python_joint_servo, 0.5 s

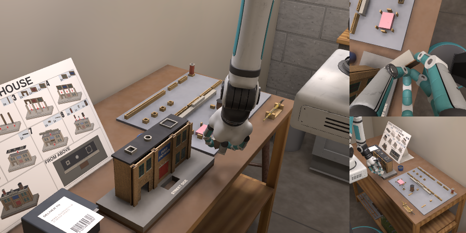R joints -44 37 140 -72 33 -25, 346 98 97, 27 -46 -85, -69 52 -50, 0, tips 0 -3 143, 33 -12 153, 6 6 145, -6 6 145, -33 -11 154. Torso joints 865. Base. Camera -16 952 690, 45 -74 -49, -84 -54 4
arm.servo_j([-0.769, 0.638, 2.449, -1.252, 0.573, -0.429])
arm.gripper.move(0.000)
arm.move_thumb(0.000, -0.003, 0.143)
arm.move_index(0.033, -0.012, 0.153)
arm.move_middle(0.006, 0.006, 0.145)
arm.move_ring(-0.006, 0.006, 0.145)
arm.move_little(-0.033, -0.011, 0.154)
torso.move(0.865)
base.move(0.000, 0.000, 0.000)

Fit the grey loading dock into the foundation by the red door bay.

arm.servo_j([-0.701, 0.588, 2.429, -1.008, 0.388, -0.364])
arm.gripper.move(0.001)
arm.move_thumb(0.000, 0.009, 0.134)
arm.move_index(0.025, -0.010, 0.151)
arm.move_middle(-0.001, -0.002, 0.139)
arm.move_ring(0.002, -0.002, 0.139)
arm.move_little(-0.025, -0.009, 0.151)
